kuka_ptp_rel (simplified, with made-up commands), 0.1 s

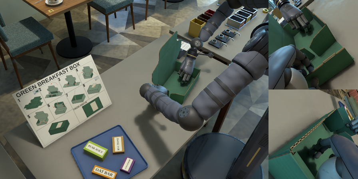R joints 63 30 -118 84 -63 18 89, 413 -53 19, 22 10 -97, -33 94 3, 48, tips 16 13 125, 24 76 125, 6 77 125, -9 40 66, -21 39 60. L joints 27 47 -55 82 99 -57 -85, 422 209 49, 0 -10 -99, 2 99 -10, 0, tips 17 -31 107, 21 -46 103, 6 -43 70, -10 -41 63, -21 -40 56. Torso joints 839. Base. Camera 37 1020 1071, 39 -57 -72, -82 -57 0

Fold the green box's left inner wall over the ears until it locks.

R: PTP_REL {A1 0.04, A2 -0.06, A3 -0.06, A4 -0.01, A5 -0.03, A6 -0.03, A7 0.09}
R: GRIP(60.7)
R: SET_thumb({thumb_x 0.0, thumb_y 1.0, thumb_z -0.1})
L: PTP_REL {A1 -0.05, A2 0.10, A3 0.12, A4 -0.17, A5 0.20, A6 -0.13, A7 -0.30}
L: SET_middle({middle_x 0.0, middle_y -0.1, middle_z -1.8})
L: SET_ring({ring_x 0.0, ring_y -0.3, ring_z -0.9})
